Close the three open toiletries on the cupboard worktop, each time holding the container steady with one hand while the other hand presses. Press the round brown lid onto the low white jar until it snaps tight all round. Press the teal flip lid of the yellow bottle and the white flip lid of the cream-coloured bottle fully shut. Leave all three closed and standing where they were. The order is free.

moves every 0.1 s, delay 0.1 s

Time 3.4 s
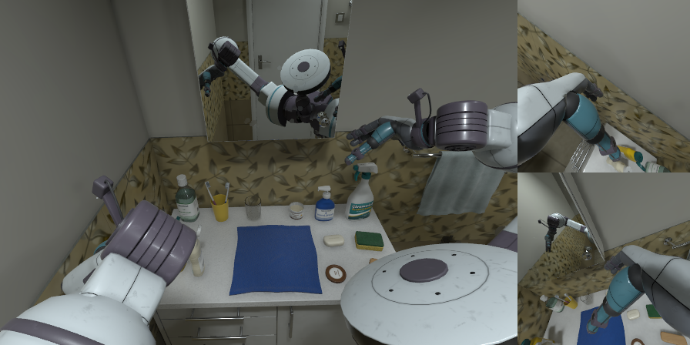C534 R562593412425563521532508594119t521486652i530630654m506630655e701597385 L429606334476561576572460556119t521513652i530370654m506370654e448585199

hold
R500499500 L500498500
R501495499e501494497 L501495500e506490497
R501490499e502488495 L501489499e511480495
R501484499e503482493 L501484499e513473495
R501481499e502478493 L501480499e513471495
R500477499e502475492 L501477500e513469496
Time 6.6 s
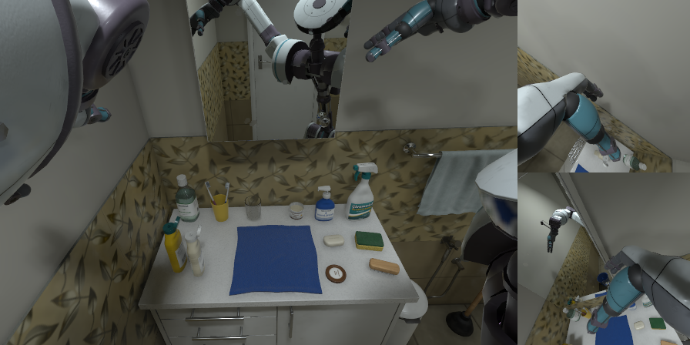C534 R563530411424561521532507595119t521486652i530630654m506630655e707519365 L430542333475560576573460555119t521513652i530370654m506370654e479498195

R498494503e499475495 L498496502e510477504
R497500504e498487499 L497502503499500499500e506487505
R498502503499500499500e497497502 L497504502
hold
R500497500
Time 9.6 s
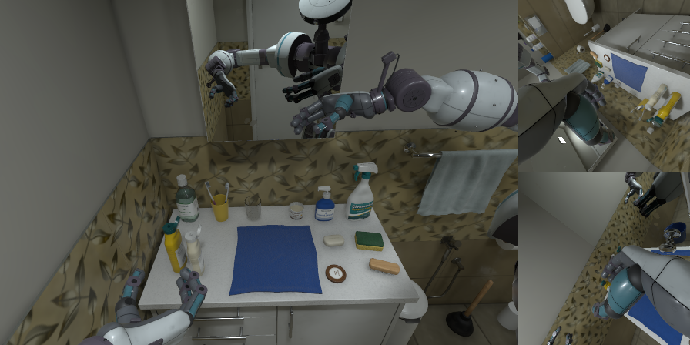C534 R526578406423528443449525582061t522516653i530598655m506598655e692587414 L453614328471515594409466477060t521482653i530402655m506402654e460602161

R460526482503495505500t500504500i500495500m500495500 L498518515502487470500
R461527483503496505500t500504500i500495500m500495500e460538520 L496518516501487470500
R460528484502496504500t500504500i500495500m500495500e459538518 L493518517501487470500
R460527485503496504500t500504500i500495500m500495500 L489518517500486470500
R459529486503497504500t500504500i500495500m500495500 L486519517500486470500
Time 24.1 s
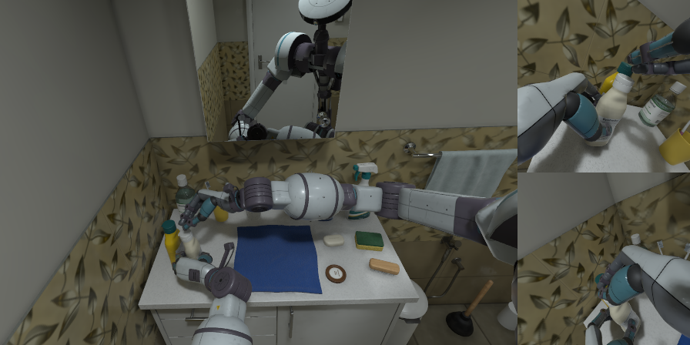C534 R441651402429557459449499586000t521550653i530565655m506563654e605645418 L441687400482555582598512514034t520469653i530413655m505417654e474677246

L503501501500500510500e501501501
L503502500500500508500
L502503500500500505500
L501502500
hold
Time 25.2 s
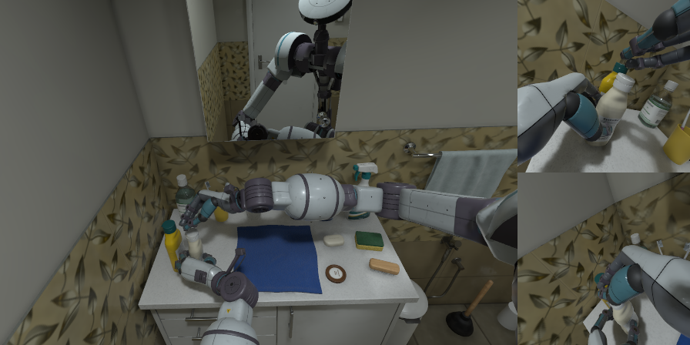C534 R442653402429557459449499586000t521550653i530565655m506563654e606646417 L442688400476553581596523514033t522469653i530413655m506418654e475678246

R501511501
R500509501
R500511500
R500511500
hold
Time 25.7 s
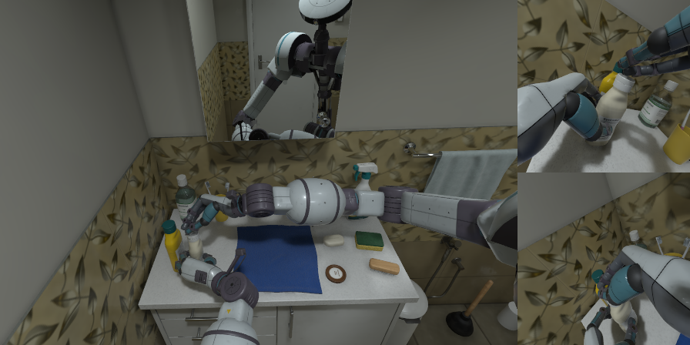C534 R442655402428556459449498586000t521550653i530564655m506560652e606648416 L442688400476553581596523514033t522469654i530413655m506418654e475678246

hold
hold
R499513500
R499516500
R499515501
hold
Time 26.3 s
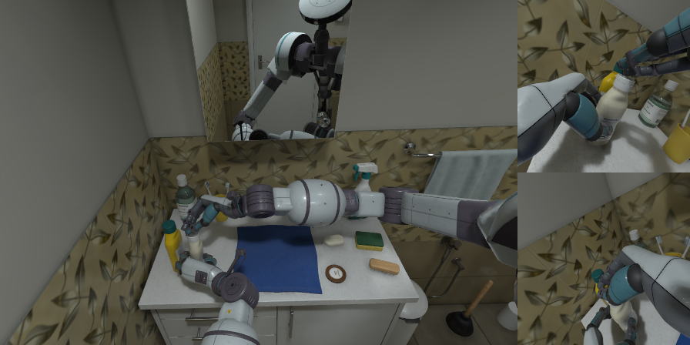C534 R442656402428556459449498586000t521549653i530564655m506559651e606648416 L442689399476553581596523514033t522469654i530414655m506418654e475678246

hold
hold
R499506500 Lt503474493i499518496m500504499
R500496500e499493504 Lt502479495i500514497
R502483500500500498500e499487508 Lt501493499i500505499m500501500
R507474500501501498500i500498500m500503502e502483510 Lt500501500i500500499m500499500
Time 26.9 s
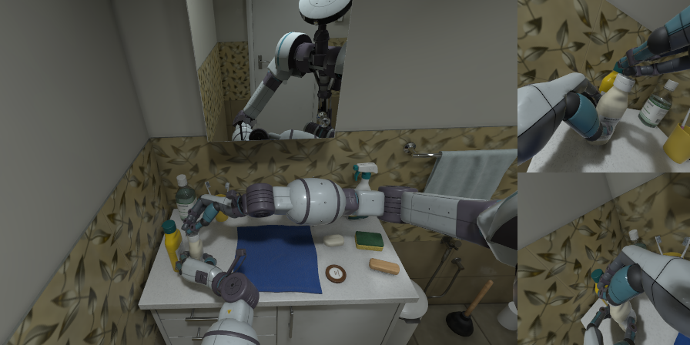C534 R442654402429557459450500586000t521549653i530564654m506562654e606646417 L442689400476553581596523514033t523469654i530413655m505418654e475678246

R523483499502502494500t500491502i500510502m500513503 Lt499501500i500500499
R540503498503503490500t500470502i501531502m499530503 Lt499501500i500499500m500499500
R550518499504504487500t501461501i500542501m500541501 Lt500501500m500498500
R551524499504504487500t500465499i499537498m500530499 L501500498t500503500i500497501m500497500
R549525499504504487500t500477498i499521497e532491505 L500499488t500507500i500494500m500492500
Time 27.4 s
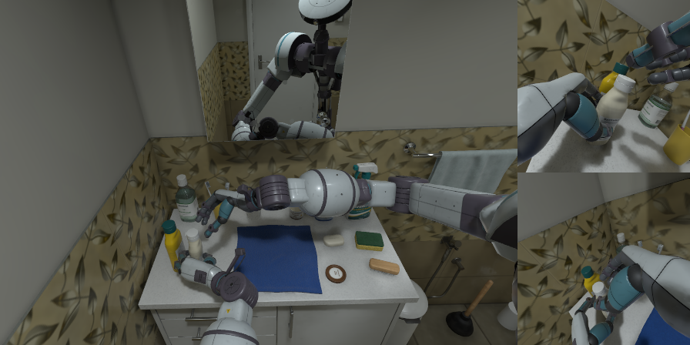C534 R461655402436570467455501589069t522514655i530604656m506602656e618641421 L442688400476553581596523514039t522472654i530410655m505415654e475678246

R549527498504504486500t500489499m500511498e530490504 L501499476t499508500i500491500m500490500
R549525497504504486500e529491503 L504498467t499509499i500490499m500488500
R550524496503504486500i500501500e528492501 L509497467500502500500t500499500i500502500m501500500
R551524497503504487500e528492501 L522500476499505499500t500499500i500502500m501500500
R551523497504504487500e527491500 L534502489499508499500t500502500i500499500m500498500
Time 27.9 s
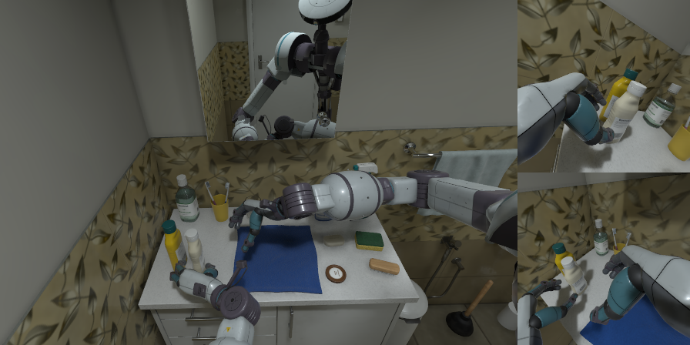C534 R487667402451584477463503593090t522503653i530613654m506613654e633637423 L447687386478553582597523511052t522478654i530404655m506407655e474676232

R551523496504505487500e526492499 L546504502499511499500t500508500i500492500m500492500
R551521495504505487500e525492499 L552504510499513499500t500511500i500490500m500490500
R551520494504504487500 L553505516498513499500t500511500i500489500m500489500e503503509
R552520493504504487500 L552505520498514498500t500511500i500490500m500489500e502503514
R552518493504504488500 L549503526498514498500e501502520
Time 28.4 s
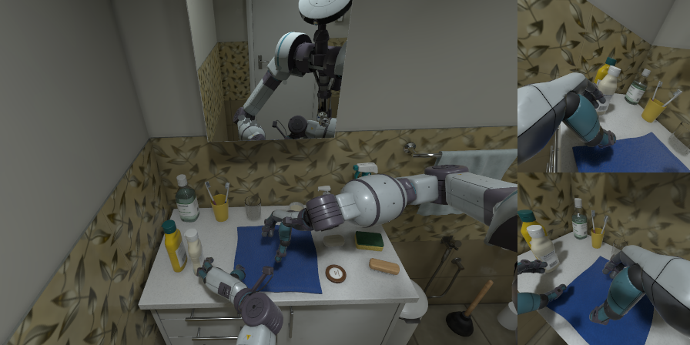C534 R513677401467594488471502596090t522503653i530613654m506613654e647633423 L472688392496556583597522490080t521492654i530390655m506392655e475678234

R553518492504504488500 L546504531498514497500i500498500e500501526
R552517490504504488500 L543503536498514496500e499499532
R552516490504504488500 L540502539498514496500e498496536
R553516490504504488500 L537502542497514496500e497494540
R553516490504504489500 L535501545497514496500e497492544
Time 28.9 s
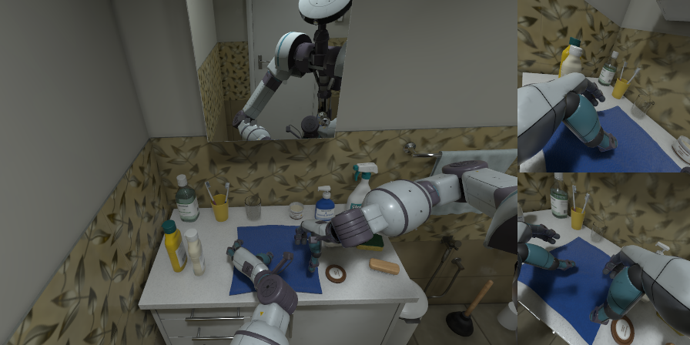C534 R540685398485599497478499598090t522503653i530613654m506613654e660629420 L494690411519558579593515466088t521496654i530388655m506388655e475677250

R551516490503505489500 L532500547497513495500e497489547
R547517491503504489500 L529500549497512495500e497486549
R533520494503503492500 L528500550497512495500e498483551
R518523497 L527501550497512495500e499482551
R506516500500501498500 L528502549497512495500e502481550
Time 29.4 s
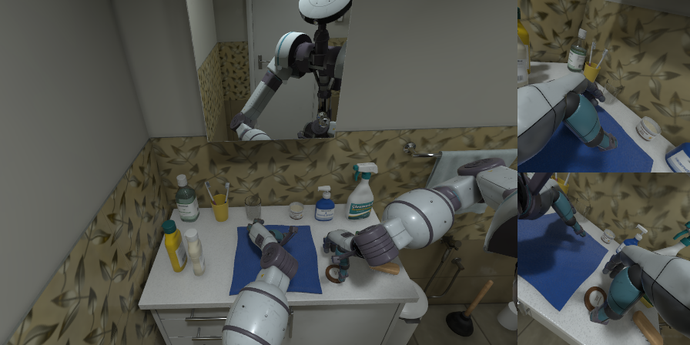C534 R560694395498600504484496599090t522503653i530613654m506613654e668628417 L510690436540559570584506447088t521496654i530388655m506388655e474671275

R502507500 L526503546497510496500e505481548
L522506536498507498500
L516511524499503499500
L509510512
hold
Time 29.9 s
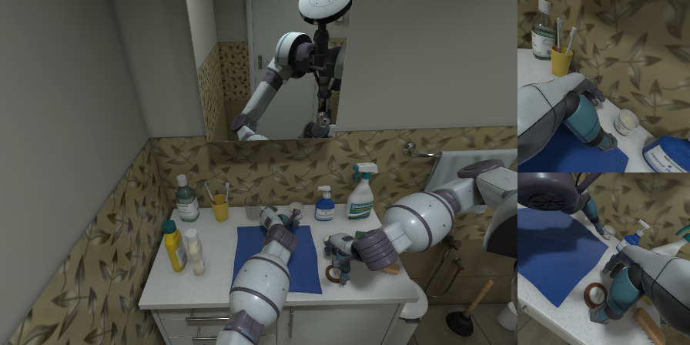C534 R561695395499600503484497599090t522503653i530613654m506613654e668628417 L520694452550559563578500438088t521496654i530388655m506388655e478666292

hold
hold
hold
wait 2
L499499500
hold
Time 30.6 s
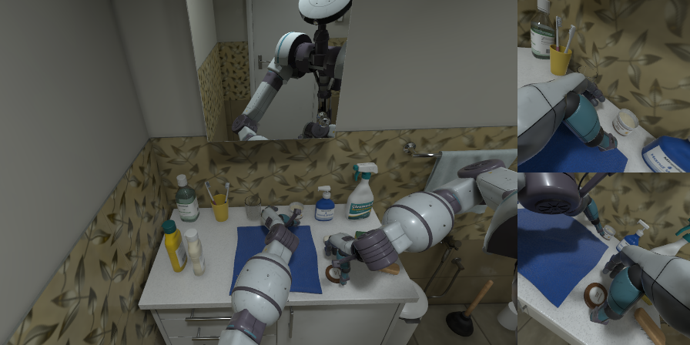C534 R561695395499600503484497599090t522503653i530613654m506613654e668628417 L520694452550559564579501438088t521496654i530388655m506388655e478666292

hold
hold
R501509500
R501518500
R501521500
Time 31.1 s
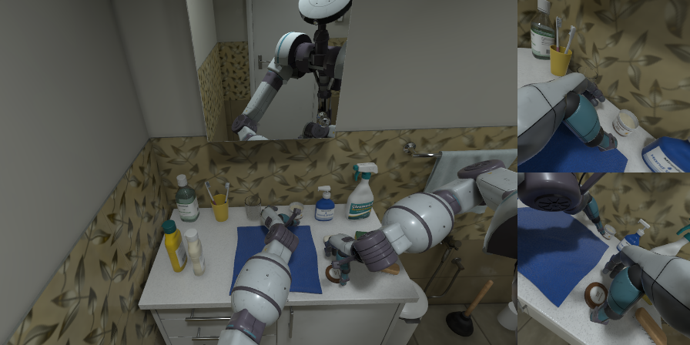C534 R561699395499600503484497599090t522503653i530613654m506613654e669629416 L520694452550559564579501438088t521496654i530388655m506388655e478666292

R500517500
R500513500 L500500500
R500511500
R501509500
R501508500 L500501500
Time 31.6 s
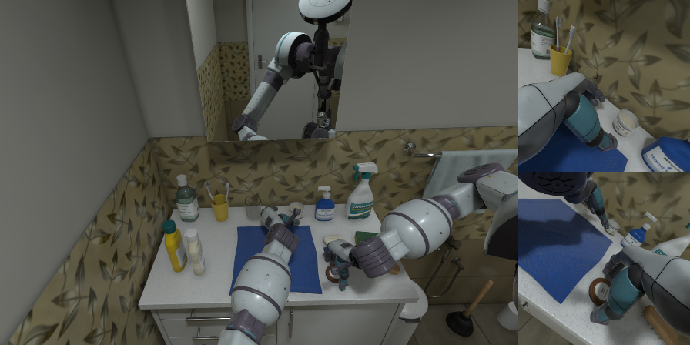C534 R561703395499600501484498599090t521503653i530613654m506613654e669631416 L520694451550559564579501438088t521496654i530388655m506388655e478666292

hold
Rt501500500
Rm500501501
R501506500t501504500i500496500m500496501
R501503500t501506500i500494500m500495500
R501502500m500495500
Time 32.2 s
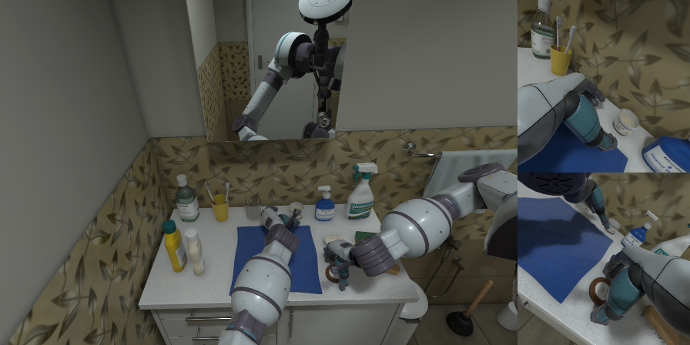C534 R561703395499600501484499599088t521503653i530611654m506612654e669631416 L520694451550559564579501438088t521496654i530388655m506388655e478666292

Rt500506500i500494500m500495500
Rt500507500i500494500m500495500
Ri500495500m500495500
Rt500507500i500495500m500495500
Rt500508500i500495500m500495500
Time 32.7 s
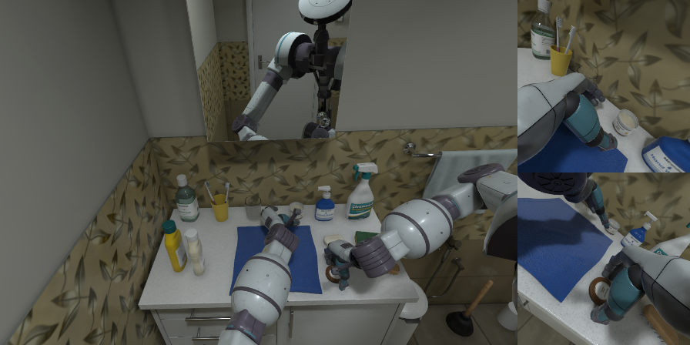C534 R561703395499600502484498599077t521505653i530602654m506603654e669631415 L520694452550559564579501438088t521496654i530388655m506388655e478666292

Ri500495500m500495500
Rt500508501i500495500m500495500
Rt500508501i500495500m500495500
Ri500495500m500495500
Rt500502500i500501500m500495500
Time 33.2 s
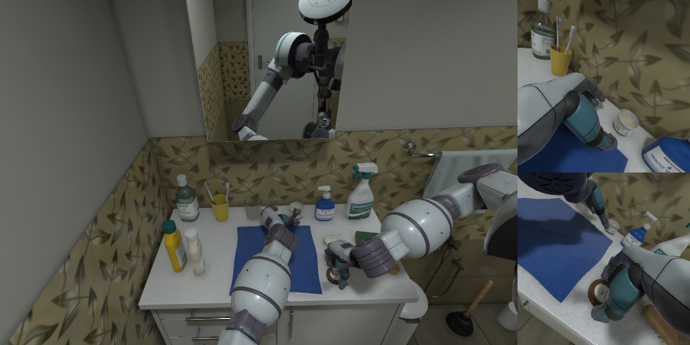C534 R561703394499600502484498599067t521508653i530595655m506596654e669631416 L520694452550559564579501438088t521496654i530388655m506388655e478666292

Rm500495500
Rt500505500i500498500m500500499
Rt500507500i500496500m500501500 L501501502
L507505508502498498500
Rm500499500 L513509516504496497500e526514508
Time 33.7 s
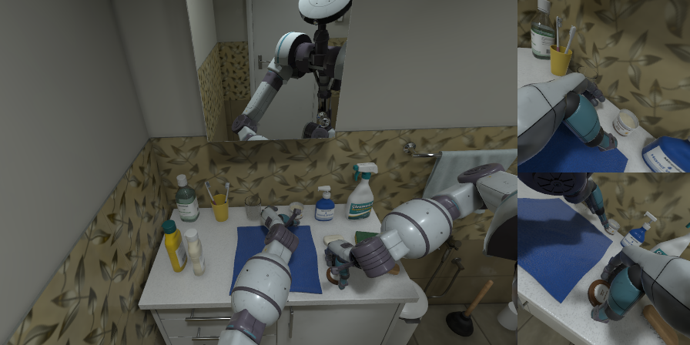C534 R561703395499600502484498599066t521508653i530595655m506595654e669631415 L520694452550559564579501438088t521496654i530388655m506388655e480667292

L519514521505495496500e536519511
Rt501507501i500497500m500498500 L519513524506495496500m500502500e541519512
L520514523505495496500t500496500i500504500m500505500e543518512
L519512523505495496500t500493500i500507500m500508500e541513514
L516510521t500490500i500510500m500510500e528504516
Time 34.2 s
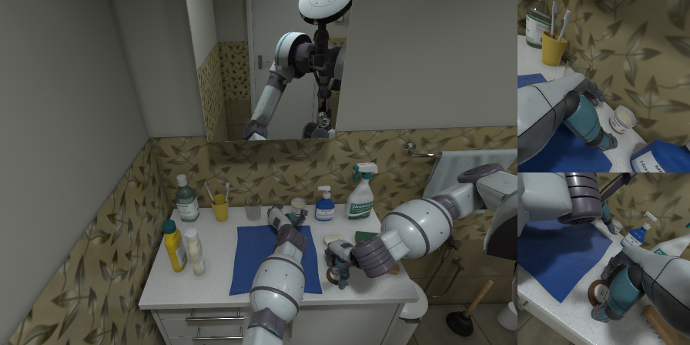C534 R561703395499600502484498599066t521508653i530594655m506594655e669631416 L529700463548550572583500444083t522494654i530390655m506391655e498675299

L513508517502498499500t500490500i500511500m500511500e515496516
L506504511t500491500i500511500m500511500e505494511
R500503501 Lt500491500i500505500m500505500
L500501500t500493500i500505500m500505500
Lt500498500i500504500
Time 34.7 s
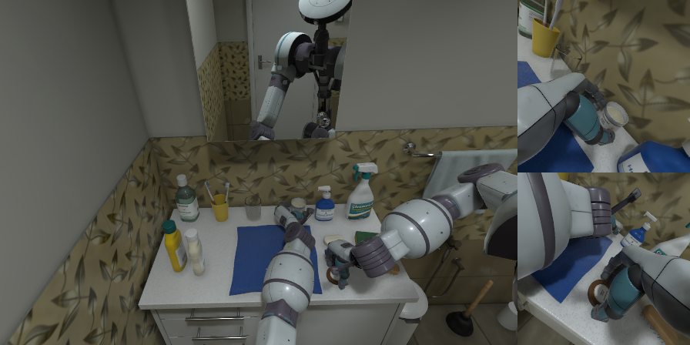C534 R561703395499600502484498599066t521508654i530594655m506594655e669631415 L533702469547547575584501446055t522480654i530404655m506405655e502674304

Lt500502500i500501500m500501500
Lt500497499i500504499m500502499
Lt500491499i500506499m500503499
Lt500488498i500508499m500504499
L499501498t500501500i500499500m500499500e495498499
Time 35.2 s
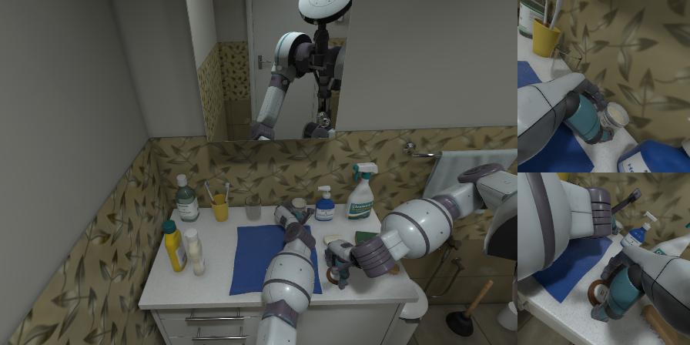C534 R561703395499600502484498599066t521508654i530594655m506594655e669631416 L533702469547547575585501447043t522473653i530411654m506410654e502674304

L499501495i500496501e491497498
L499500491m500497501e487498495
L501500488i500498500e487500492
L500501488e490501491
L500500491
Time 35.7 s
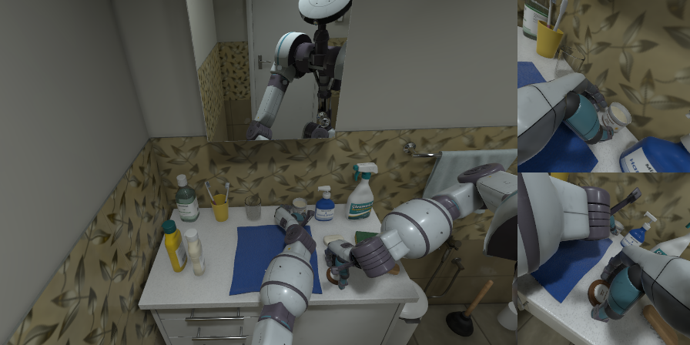C534 R561703395499600502484498599066t521508654i530594655m506594655e669631416 L533702465547547575585501447048t522476653i530408655m506407655e497673301

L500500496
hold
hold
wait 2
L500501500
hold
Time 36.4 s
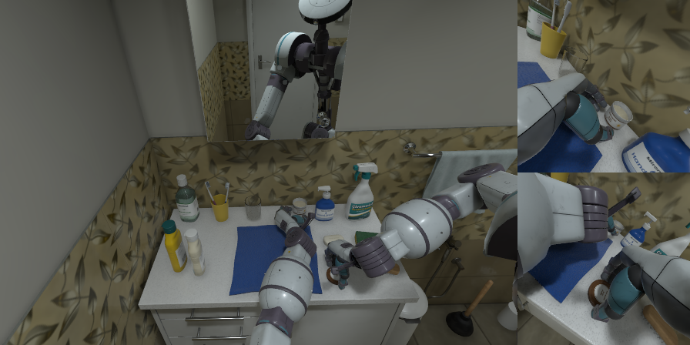C534 R561703395499600502484498599066t521508654i530594655m506594655e669631415 L533702463547547575585501447049t522476653i530408654m506407655e497673300

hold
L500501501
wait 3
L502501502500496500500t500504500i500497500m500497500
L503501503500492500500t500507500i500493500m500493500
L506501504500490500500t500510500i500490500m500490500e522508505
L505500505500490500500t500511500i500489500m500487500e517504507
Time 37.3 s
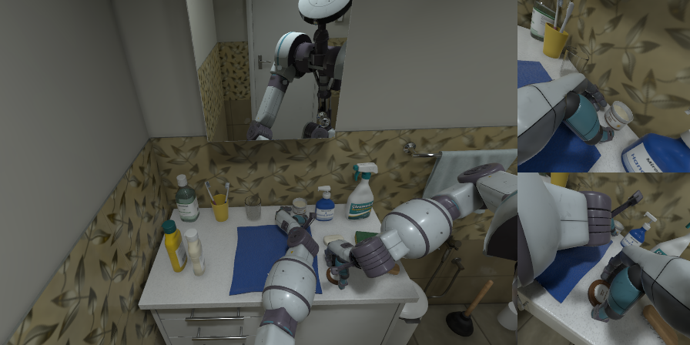C534 R561703395499600502484498599066t521508654i530594655m506594655e669631416 L533702464542547578588501452058t521481653i530403654m506403655e502676301

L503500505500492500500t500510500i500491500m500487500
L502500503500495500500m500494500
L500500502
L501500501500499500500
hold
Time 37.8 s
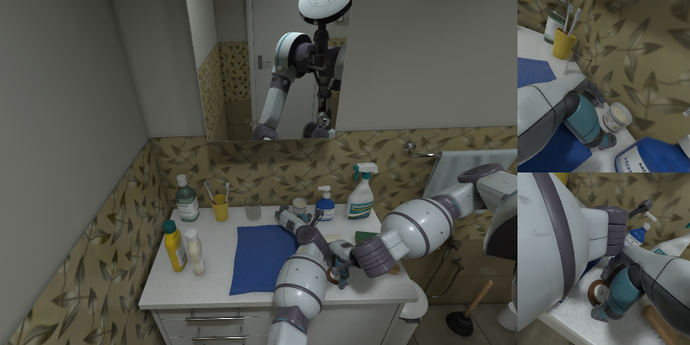C534 R561703395499600502484498599066t521508654i530594655m506594655e669631416 L534702466534547581592501461080t521492653i530393655m506391655e507677303

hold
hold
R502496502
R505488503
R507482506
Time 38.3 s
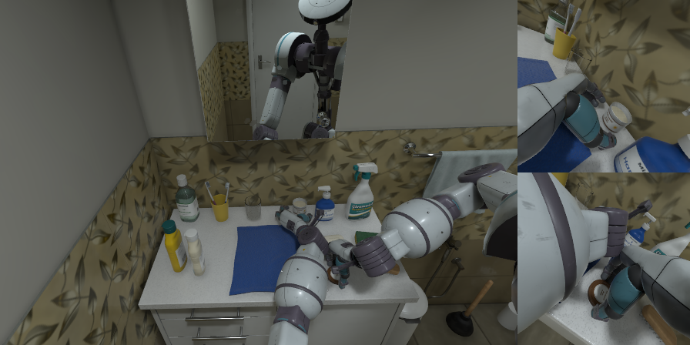C534 R562701395499600502484497599065t521509654i530595655m506594655e670630416 L534702466534547582592501461080t521492653i530392655m506391655e507677303

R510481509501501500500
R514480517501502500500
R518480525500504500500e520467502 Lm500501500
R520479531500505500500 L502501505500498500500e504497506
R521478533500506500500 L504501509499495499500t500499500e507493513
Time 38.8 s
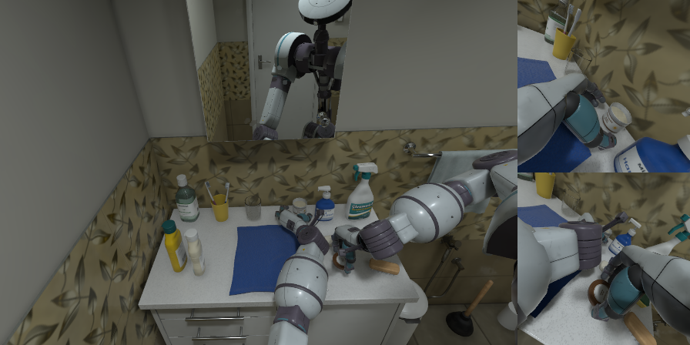C534 R569691405499600503489496599065t521509654i530595655m506594655e679616417 L534703466533547582593501462080t521492653i530392655m506392655e507677303

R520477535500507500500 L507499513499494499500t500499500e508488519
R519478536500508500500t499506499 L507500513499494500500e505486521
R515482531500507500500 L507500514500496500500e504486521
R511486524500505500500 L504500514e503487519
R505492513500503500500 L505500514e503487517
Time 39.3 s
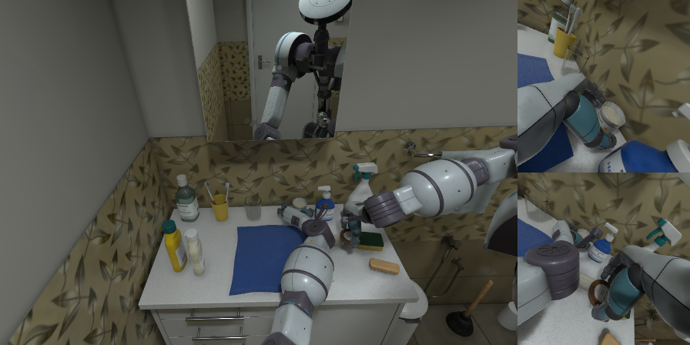C534 R577681421499600503500497600065t521509653i530595655m506594655e687602415 L537702473527547584595500470079t521492653i530392655m506392655e510671313

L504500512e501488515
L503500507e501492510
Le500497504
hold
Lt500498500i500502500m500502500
